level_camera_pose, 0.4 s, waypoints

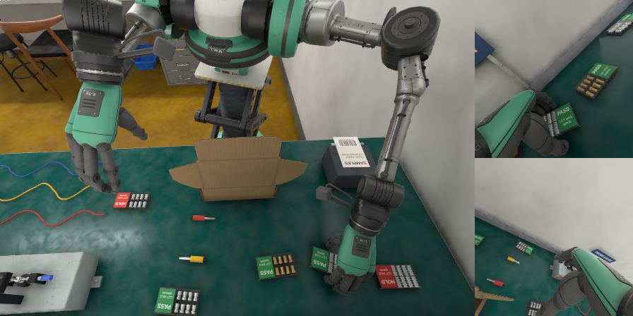R -203 327 232, 0 100 0, -20 0 -98, 96, tips 15 -12 123, 21 106 124, 4 106 125, -13 107 122, -28 104 102. L 221 591 104, -9 100 2, 23 1 97, 67, tips 15 -4 125, 21 -84 125, 4 -89 125, -12 -87 122, -27 -87 109. Base. Camera 606, -1 81 58, 100 1 0
R449582308500600500480500402096t500500500i500500500m500500500r500500500l500500500 L555648276491600502523501597067t500500500i500500500m500500500r500500500l500500500 B500500500

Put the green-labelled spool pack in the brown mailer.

L555649277491600503523500597054t500494500i500509501m500506500r500508500l500507500
